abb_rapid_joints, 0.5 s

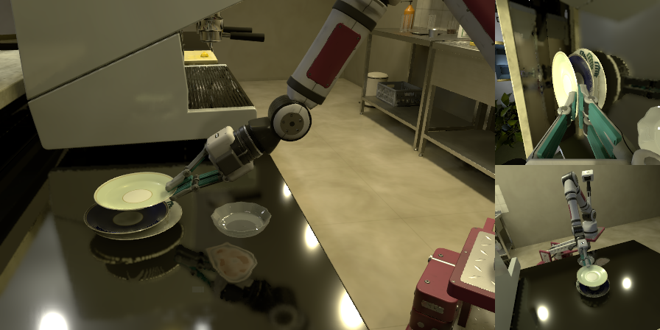R joints 98 36 25 120 -30 -27 -91, 543 -593 80, 53 -66 -54, -34 41 -84, 2. Torso joints 320. Camera 1027 -73 416, -74 -55 -38, -59 81 0
MoveAbsJ [98.3,35.9,25.3,119.6,-29.7,-27.2,-90.6], vmax, fine, tool0;
g_MoveTo 2.4;
Set_torso [319.7];

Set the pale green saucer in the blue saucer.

MoveAbsJ [97.0,37.6,23.9,119.2,-29.0,-28.9,-91.6], vmax, fine, tool0;
g_MoveTo 0.0;
